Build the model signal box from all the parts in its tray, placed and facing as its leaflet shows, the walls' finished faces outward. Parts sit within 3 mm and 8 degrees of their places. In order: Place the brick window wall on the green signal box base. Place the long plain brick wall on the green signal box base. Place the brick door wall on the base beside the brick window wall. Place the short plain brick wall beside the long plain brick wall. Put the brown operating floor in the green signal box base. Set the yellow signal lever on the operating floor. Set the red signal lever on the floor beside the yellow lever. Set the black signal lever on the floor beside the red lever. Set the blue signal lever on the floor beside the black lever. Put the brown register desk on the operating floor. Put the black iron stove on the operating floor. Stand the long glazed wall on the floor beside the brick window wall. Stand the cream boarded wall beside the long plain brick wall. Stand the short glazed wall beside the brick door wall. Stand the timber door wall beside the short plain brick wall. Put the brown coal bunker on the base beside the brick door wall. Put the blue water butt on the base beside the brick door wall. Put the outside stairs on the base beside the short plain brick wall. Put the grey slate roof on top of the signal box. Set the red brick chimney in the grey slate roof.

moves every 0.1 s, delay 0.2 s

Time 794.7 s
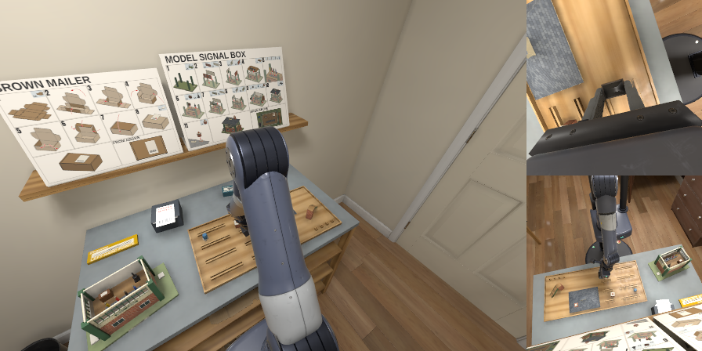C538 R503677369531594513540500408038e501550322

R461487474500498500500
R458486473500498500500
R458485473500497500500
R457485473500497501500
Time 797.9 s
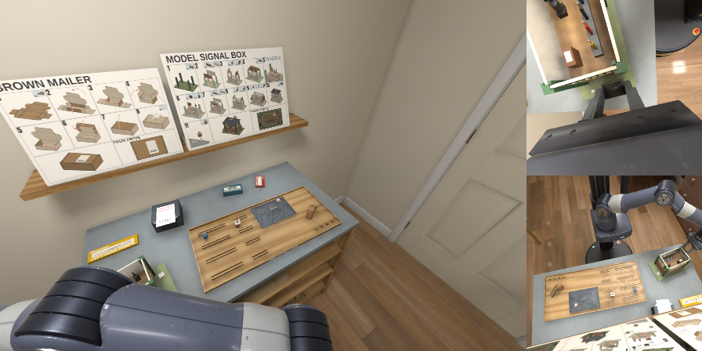C538 R378672292527594523564500423038e441582275

R501509500
R501503500
R501500500
hold
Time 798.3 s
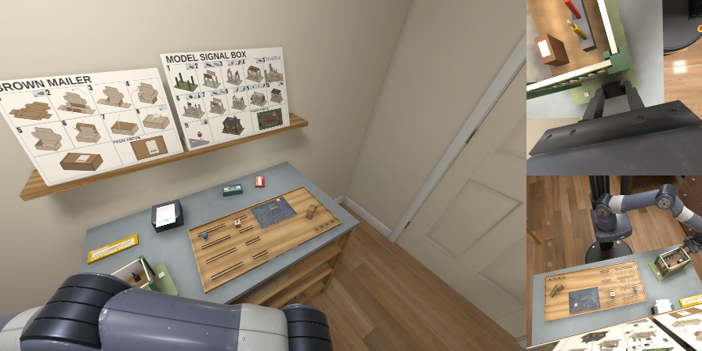C538 R378680292526594523564500423038e439587275

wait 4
R501498500
hold
hold
hold
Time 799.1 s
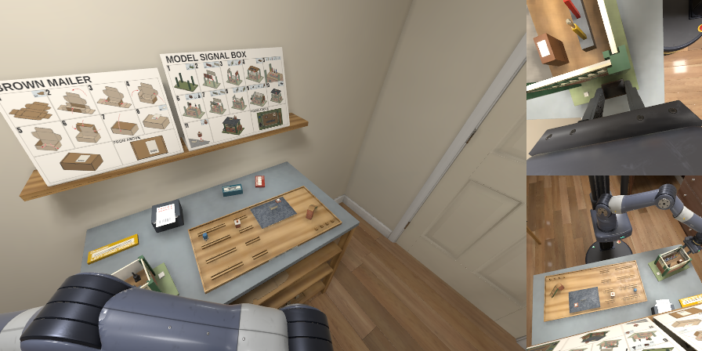C538 R378680292526594523564500423038e439587275

R502500500500499499500
R502502500502499498500
R502504500502499497500
R501504500
R501503501
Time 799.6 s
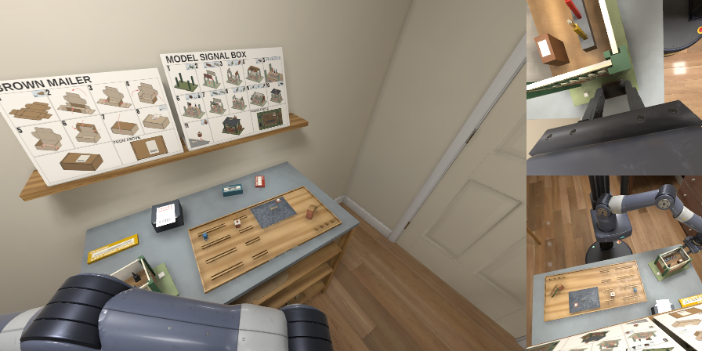C538 R378680292528593524565500424038e438588275

R502503500
R501503500
R501504500
R501502500
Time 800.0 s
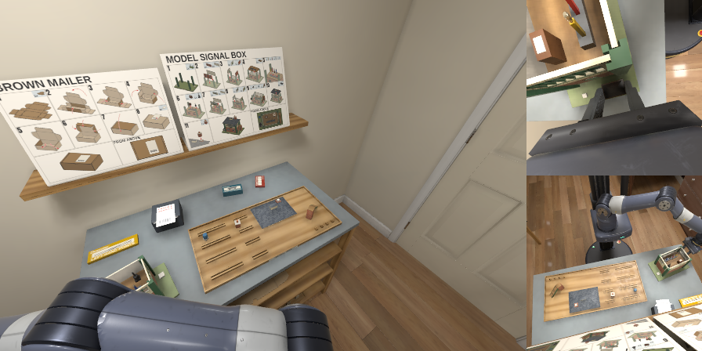C538 R378682292529593524565499424038e437590275

hold
hold
R501499500500500500510
hold
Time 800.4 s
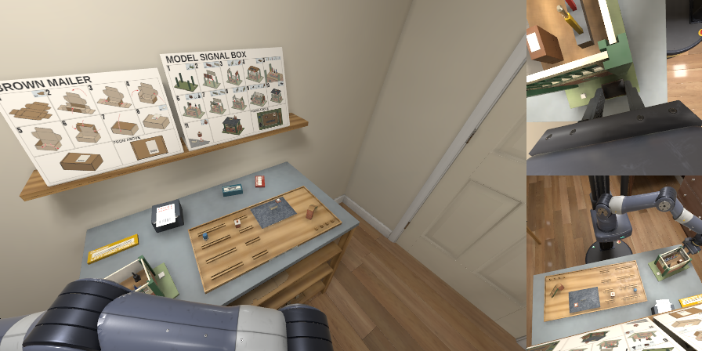C538 R378684292529592524565499424038e437591275

hold
hold
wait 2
R501493500
R501485500
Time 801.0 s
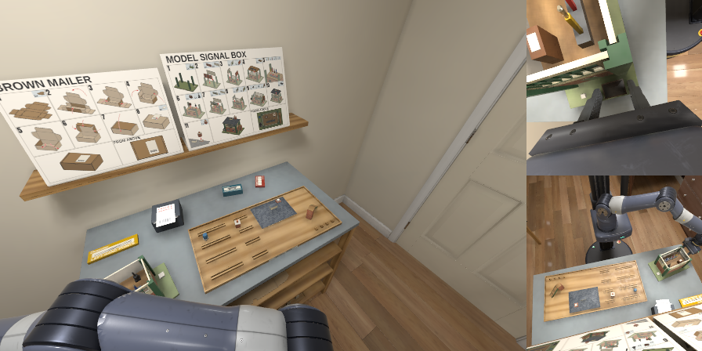C538 R378684292529592524565499424048e437591275

R501475500
R502468500
R502459501
R503452503
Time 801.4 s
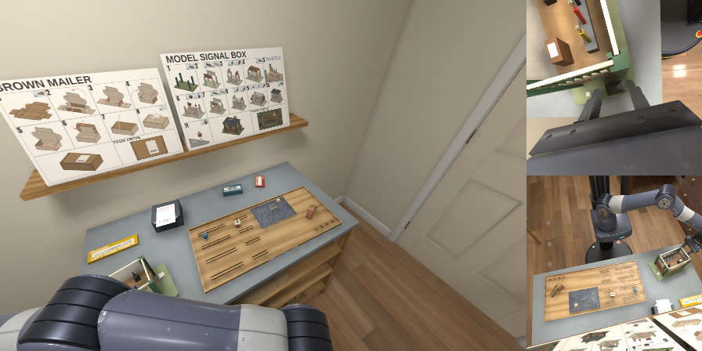C538 R379676292529593524565499424048e439588275

R507451509
R513456516501500500485
R521466526500499500500
R527477535500497500500
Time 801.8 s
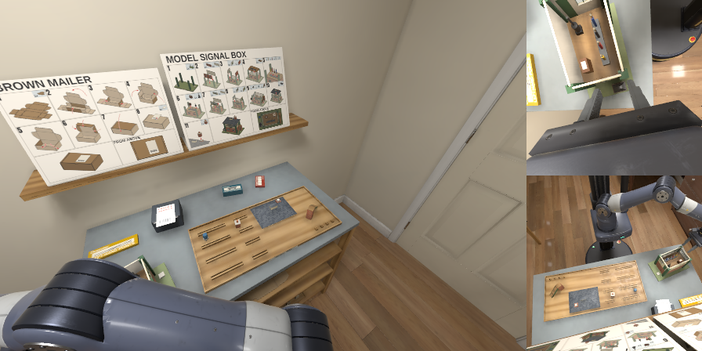C538 R380656295529593525566500425048e443578276

R530490539499495500500
R531498541499495500500
R532503543499495501500
R531505542500494501500
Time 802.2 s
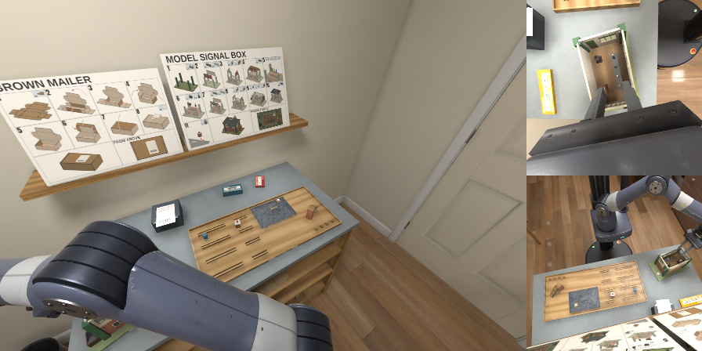C538 R392649310527593525569499428033e453565282

R533505542500494500500
R532505541500494500500
R532505542499494501500
R532506542499494501500
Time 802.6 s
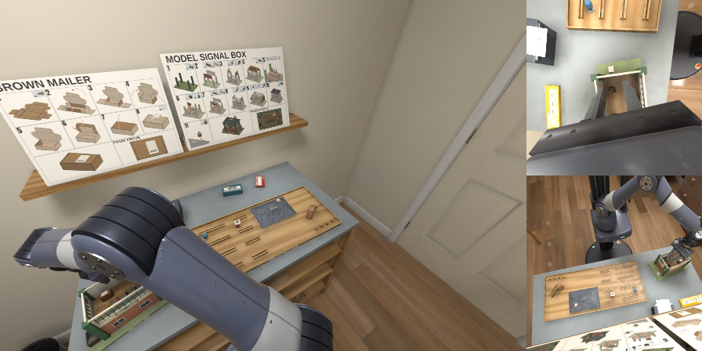C538 R405651328524593527575500434033e462557289

R532506542500495500500
R531505541500495500500
R531505541500495500500
R532505542500495500500
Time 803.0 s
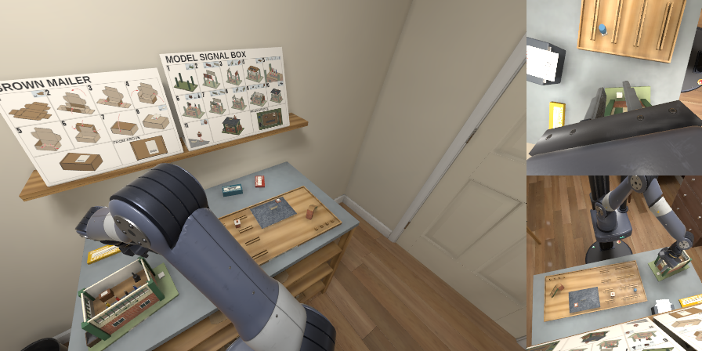C538 R419654346521594528580500441033e469553297

R532506542500494501500
R531509541500494501500
R529517537500496500500
R525526532500497500500
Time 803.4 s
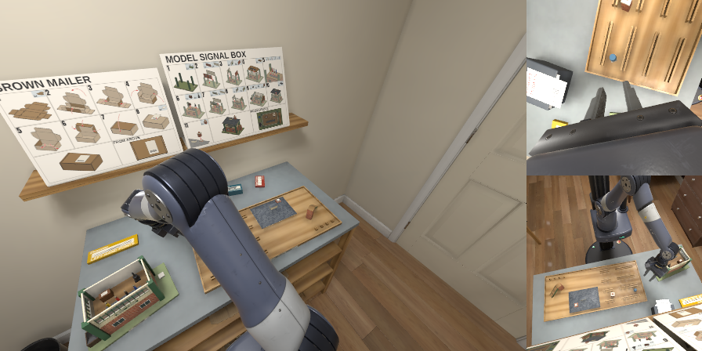C538 R432657364518594529585500448033e476552305

R518535523
R512537514
R506529505
R502518501
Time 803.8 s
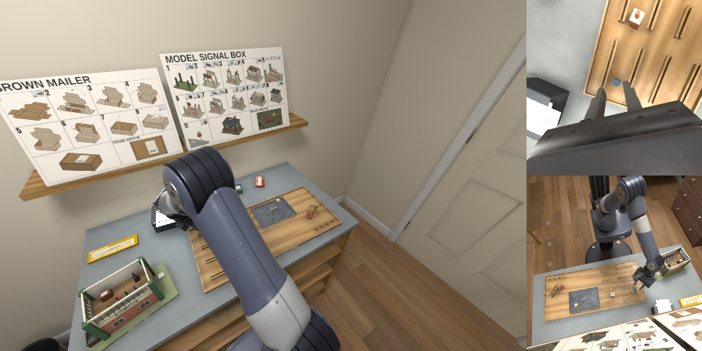C538 R441670376517594529587500451033e477556315

R501509500
R501503500
hold
R501500499
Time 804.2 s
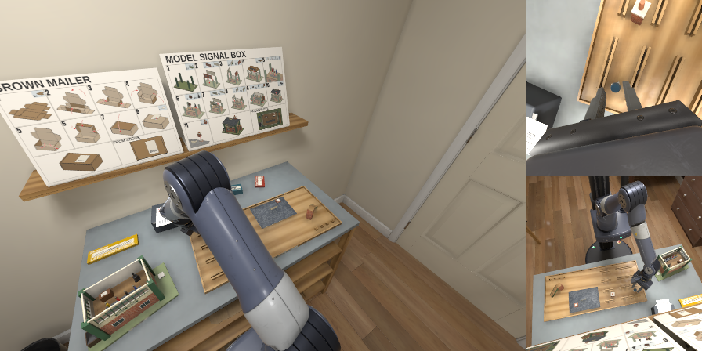C538 R442677377517594530587500451033e474561319

hold
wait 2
R500503499
R500508499
R500513500
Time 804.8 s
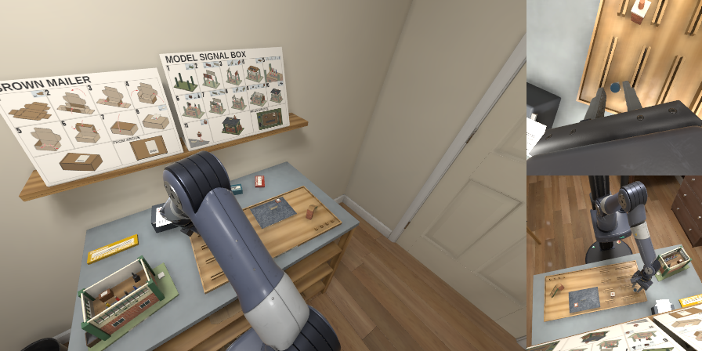C538 R442677377517594530587500451033e474561319

R500515500
R501514500
R501509499
R501504499
